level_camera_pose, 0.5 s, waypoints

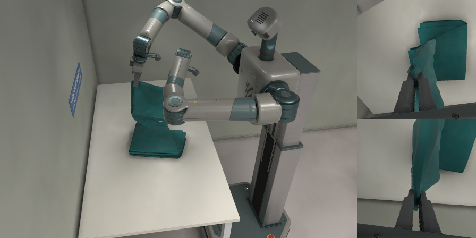R -228 831 1412, -22 95 24, -11 21 -97, 10. L -39 891 1402, -22 95 23, -12 21 -97, 8. Base. Camera 2007, 0 60 80, 100 1 0
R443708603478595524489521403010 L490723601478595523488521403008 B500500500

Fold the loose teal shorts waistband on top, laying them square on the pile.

R442714613501595531493531405006 L493718611501595531492531405004
